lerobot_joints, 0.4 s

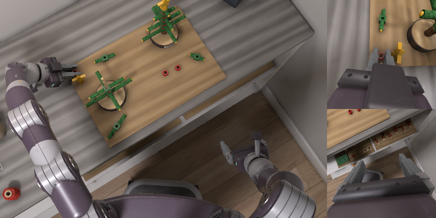R joints 30 -10 44 136 118 31 14, 332 -227 971, 56 20 -80, 35 -94 0, 94. L joints 35 80 -2 57 -128 -66 50, 569 353 849, 32 -65 -69, -90 -44 0, 21. Torso joints 721. Base. Camera 148 8 2163, 22 1 -97, 7 -100 1
{"right_j1.pos": 30.2, "right_j2.pos": -10.1, "right_j3.pos": 44.4, "right_j4.pos": 136.3, "right_j5.pos": 118.1, "right_j6.pos": 31.4, "right_j7.pos": 13.6, "right_grip.pos": 100, "left_j1.pos": 35.3, "left_j2.pos": 80.0, "left_j3.pos": -1.7, "left_j4.pos": 56.7, "left_j5.pos": -128.2, "left_j6.pos": -66.2, "left_j7.pos": 49.8, "left_grip.pos": 22, "t1.pos": 720.8, "forward.pos": 0.0, "left.pos": 0.0, "turn_left.pos": 0.0}

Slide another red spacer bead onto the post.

{"right_j1.pos": 30.2, "right_j2.pos": -10.1, "right_j3.pos": 44.4, "right_j4.pos": 136.3, "right_j5.pos": 118.0, "right_j6.pos": 31.4, "right_j7.pos": 13.6, "right_grip.pos": 100, "left_j1.pos": 35.3, "left_j2.pos": 79.3, "left_j3.pos": -1.8, "left_j4.pos": 57.1, "left_j5.pos": -128.4, "left_j6.pos": -66.4, "left_j7.pos": 50.2, "left_grip.pos": 0, "t1.pos": 720.8, "forward.pos": 0.1, "left.pos": -0.1, "turn_left.pos": 0.0}
